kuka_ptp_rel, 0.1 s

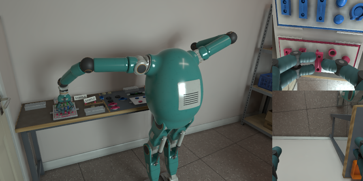R joints 72 127 -71 137 105 -69 -62, 251 -422 221, 0 -1 -100, 0 100 -1, 126, tips 0 -75 146, 12 74 147, -12 74 147. L joints 25 97 -54 68 -68 53 -117, 295 713 33, 1 6 -100, -3 -100 -6, 8, tips 0 14 129, 12 -11 131, -12 -11 131. Torso joints 470. Base. Camera -1058 795 722, 83 -41 -38, -44 -90 1

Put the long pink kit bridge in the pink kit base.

R: PTP_REL {A1 0.00, A2 -0.06, A3 0.03, A4 -0.02, A5 -0.01, A6 -0.03, A7 0.04}
L: PTP_REL {A1 0.04, A2 -0.06, A3 0.00, A4 -0.08, A5 -0.03, A6 0.05, A7 -0.01}
L: GRIP(0.0)
